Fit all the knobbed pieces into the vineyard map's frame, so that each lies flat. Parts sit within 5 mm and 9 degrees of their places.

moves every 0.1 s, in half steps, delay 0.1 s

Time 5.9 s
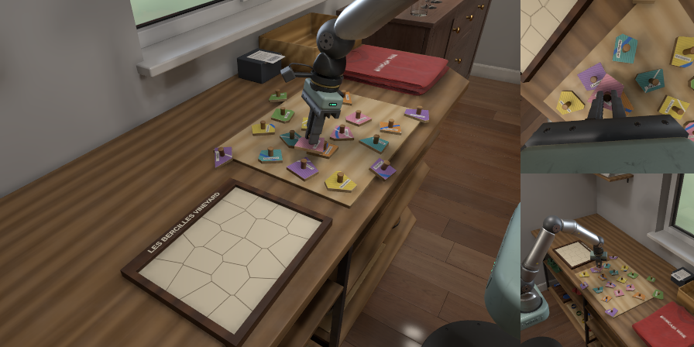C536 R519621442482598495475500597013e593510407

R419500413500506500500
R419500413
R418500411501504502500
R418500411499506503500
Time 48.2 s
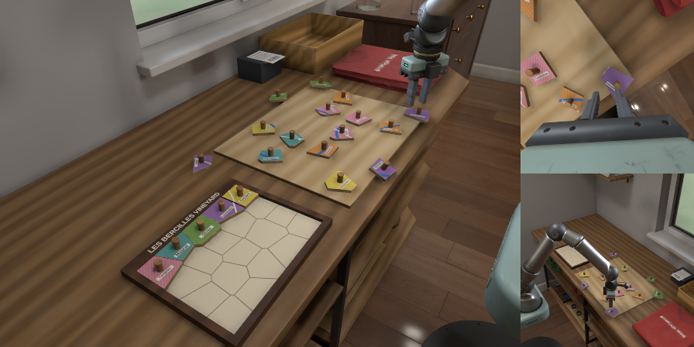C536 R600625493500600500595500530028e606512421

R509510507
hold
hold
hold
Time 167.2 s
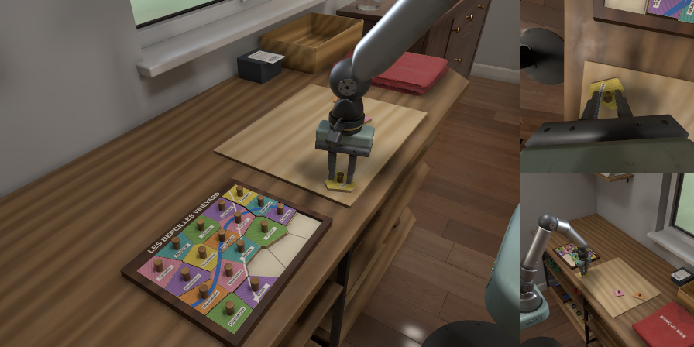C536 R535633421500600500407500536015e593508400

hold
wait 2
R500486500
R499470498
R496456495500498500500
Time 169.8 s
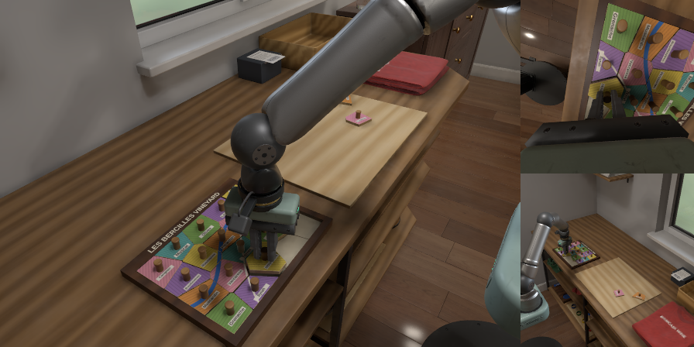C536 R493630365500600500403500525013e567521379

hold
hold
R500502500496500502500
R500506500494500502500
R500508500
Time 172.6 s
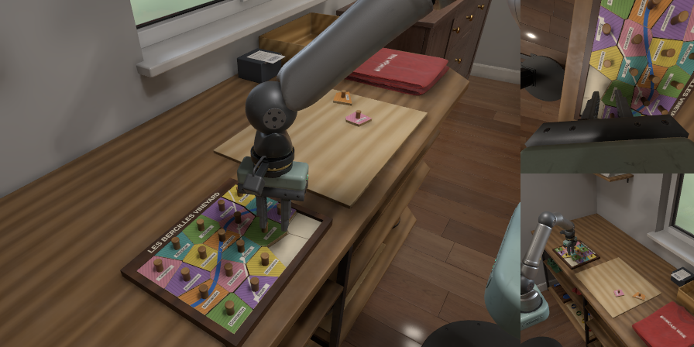C536 R498625380500600497403500525028e574516387

R543500612502500499500
R543500612
R543500612
R543500612
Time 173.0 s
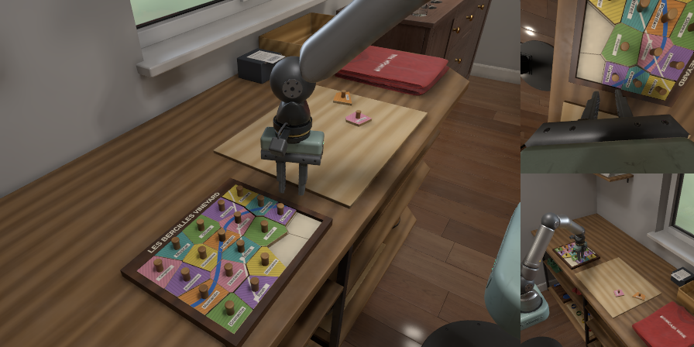C536 R508625405500600498403500525028e581513397

R543500612
R545500609
R543500610
R543500612
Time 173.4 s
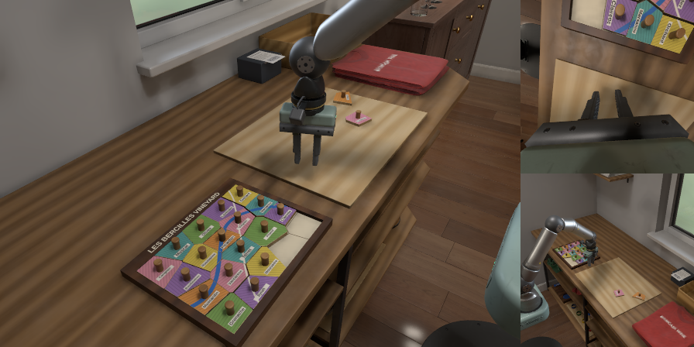C536 R518625430500600498403500525028e587513407

R543502612502500499500e516510537
R543500612
R543500610
R543500612
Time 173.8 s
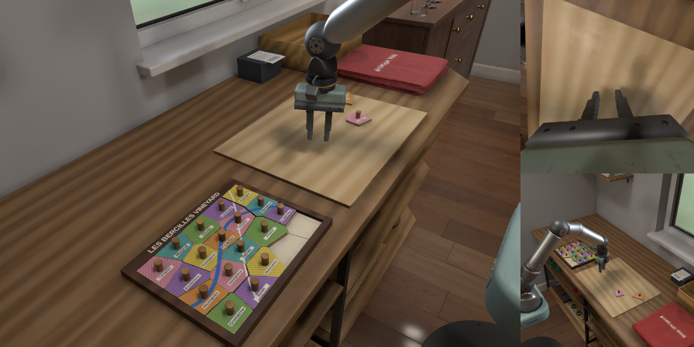C536 R527624455500600498403501525028e591516416

R543500610503500501500
R543500610
R543500612
R543500612
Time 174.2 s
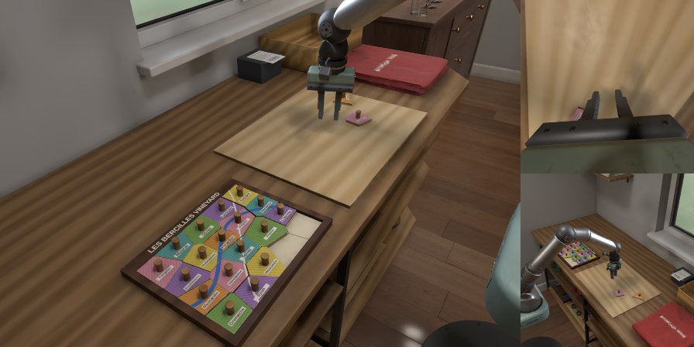C536 R537624479500600499403500525028e595521427

R545502609502502499500
R543500610
R543500610
R541502606
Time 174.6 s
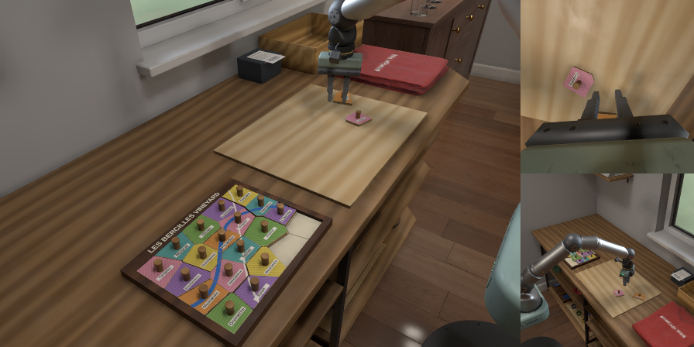C536 R548624507500600499403500526028e599534442

R536502594
R526506567
R517510540
R508510518502500499500
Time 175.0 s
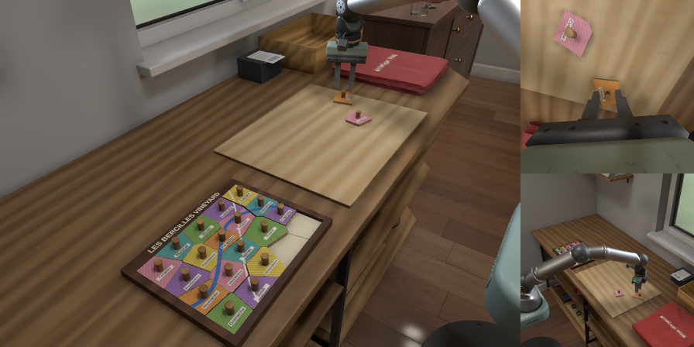C536 R555625524500600499403500526028e600543449

R501508506
R498506501
hold
hold
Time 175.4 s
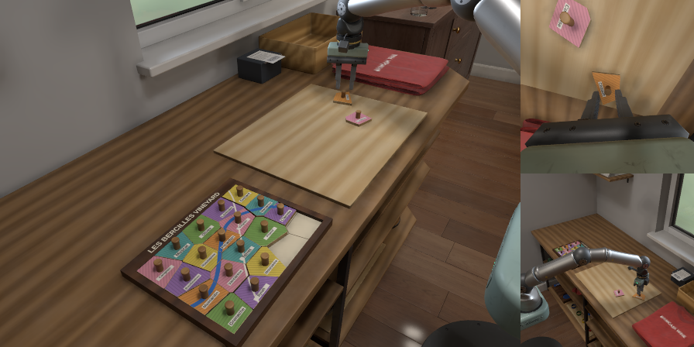C536 R556627527500600500403500526028e600546451

hold
R499508498
R499518498
R499524498
R500522500
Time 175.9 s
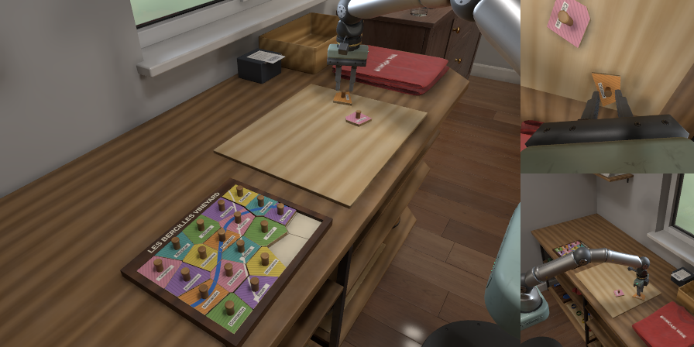C536 R556629526500600500403500526028e600547451

R500516500
R500510500
R500506500
hold
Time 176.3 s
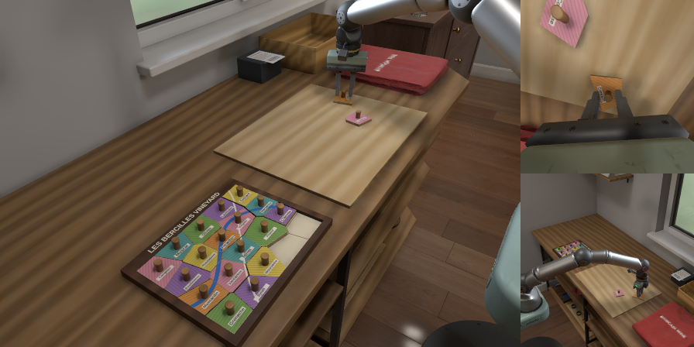C536 R556633526500600500403500526028e600548452

hold
R500500500500500500472
hold
hold
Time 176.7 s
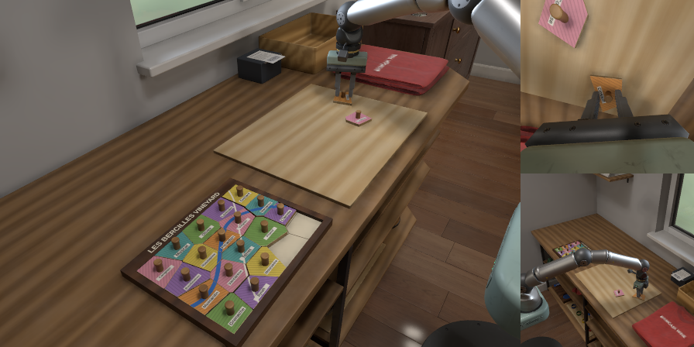C536 R556633526500600500403500526018e600548452

hold
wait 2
R500486500
R499470498
R497456493500502500500
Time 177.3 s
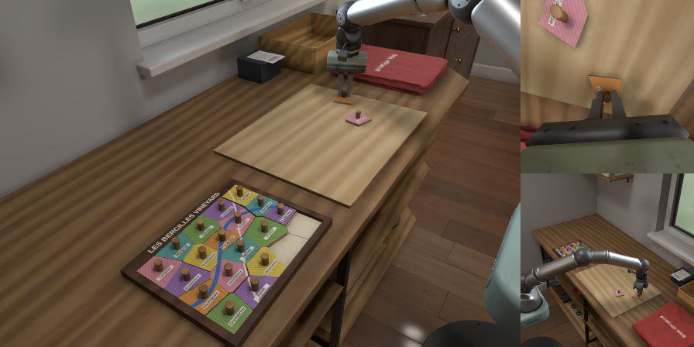C536 R556632526500600500403500526013e600548452

R492452482500506500500
R485462454500508500500
R475478426500510500500
R466490401500510500500
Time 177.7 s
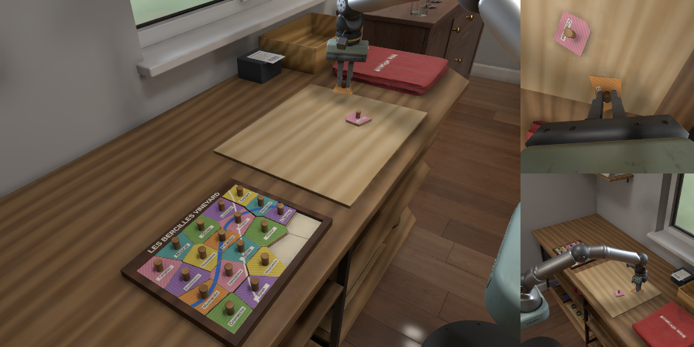C536 R554623521500600500404500530013e600540447

R460498387500510500500
R460500382500510500500e482440434
R460500382497510499500
R460500380497512499500
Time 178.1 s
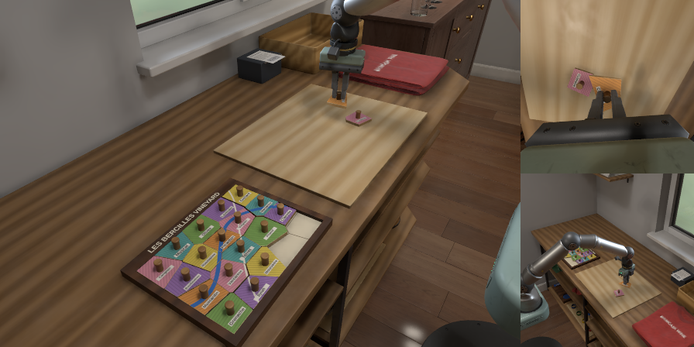C536 R546622498500600501407500537013e598525434

R458500381500512500500
R458498381500510500500
R460498380498510501500
R460500382498510501500
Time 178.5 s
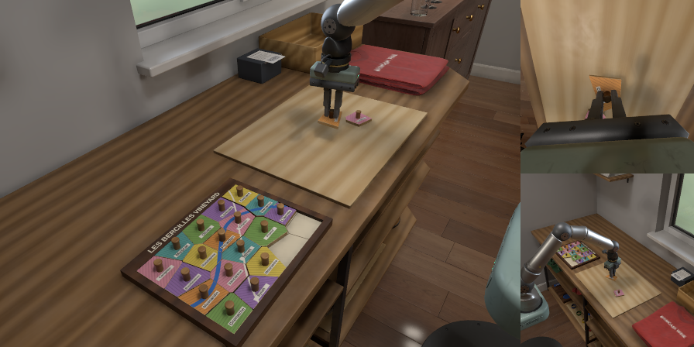C536 R537622471500600501411500545013e595516420

R460500382499510498500
R459500383499510498500
R458500381500510500500
R458500381498510501500
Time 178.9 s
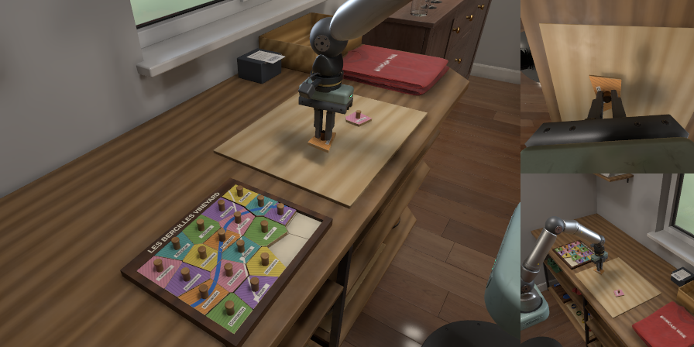C536 R528622445501600500415500552013e592511408

R458500381498510501500
R460500382500510500500
R460498380500510500500
R459500383500510500500
